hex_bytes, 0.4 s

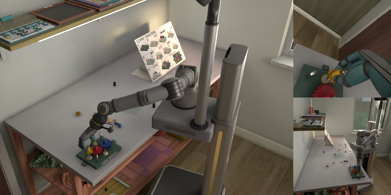R -268 1028 1079, 0 100 0, -90 0 -43, 10, tips 13 28 104, 21 50 105, 6 52 105. Base. Camera 1110, 0 57 82, 100 0 0

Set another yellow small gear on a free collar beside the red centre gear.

8068008E27FA810825FFF800800800800800800800800800800800800
